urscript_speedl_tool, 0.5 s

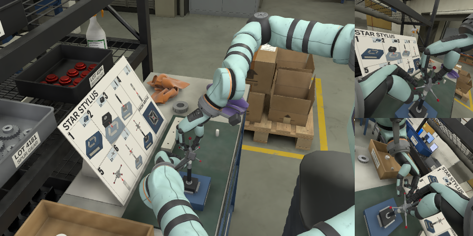R 24 598 683, 1 100 -1, -99 1 -13, 3, tips 11 31 104, 21 48 106, 6 45 105. L 0 617 653, 59 57 57, 70 0 -72, 7, tips 12 -25 105, 13 -53 106, 5 -37 62. Base. Camera 1649, -1 59 81, 100 2 0

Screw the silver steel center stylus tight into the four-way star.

speedl(in_tool([0.004, 0.002, -0.001, -0.01, 0.00, 0.92]), a=5) # right
rq_move(231) # right
set_thumb([-0.006, -0.025, 0.007]) # right
set_index([0.004, 0.016, 0.004]) # right
set_middle([0.001, 0.013, 0.004]) # right
speedl(in_tool([-0.001, 0.000, -0.001, 0.00, 0.00, 0.00]), a=5) # left
rq_move(232) # left
set_thumb([0.000, 0.000, 0.000]) # left
set_index([0.000, 0.000, 0.000]) # left
set_middle([0.000, 0.000, 0.000]) # left
set_base([0.000, 0.000, 0.000])
